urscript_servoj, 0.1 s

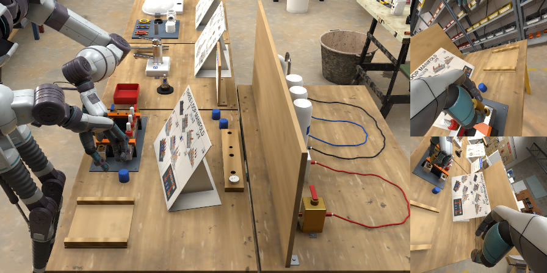R joints 107 108 -95 120 98 -47 -56, 490 -582 336, 37 -30 -88, 57 82 -3, 36, tips 21 30 153, 30 86 155, 5 87 155. L joints 60 23 -85 135 21 -86 54, 357 -151 137, 0 0 -100, -71 71 0, 23, tips 21 -36 153, 30 -78 155, 5 -81 154. Torso joints 543. Base. Camera 732 -1712 1185, 2 83 -56, 100 -2 1
servoj([1.8721, 1.8765, -1.6545, 2.0867, 1.7027, -0.8210, -0.9849]) # right
rq_move(177) # right
set_thumb([0.021, 0.030, 0.153]) # right
set_index([0.030, 0.086, 0.155]) # right
set_middle([0.005, 0.087, 0.155]) # right
servoj([1.0452, 0.4094, -1.4764, 2.3482, 0.3691, -1.5032, 0.9510]) # left
rq_move(206) # left
set_thumb([0.021, -0.036, 0.153]) # left
set_index([0.030, -0.078, 0.155]) # left
set_middle([0.005, -0.081, 0.154]) # left
set_torso([0.543])
set_base([0.000, 0.000, 0.0000])

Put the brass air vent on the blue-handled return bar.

rq_move(178) # right
set_middle([0.005, 0.086, 0.155]) # right
servoj([1.0423, 0.4082, -1.4785, 2.3414, 0.3652, -1.4975, 0.9489]) # left
rq_move(237) # left
set_thumb([0.023, -0.048, 0.150]) # left
set_index([0.029, -0.068, 0.152]) # left
set_middle([0.006, -0.079, 0.153]) # left
set_base([0.000, 0.000, 0.0001])
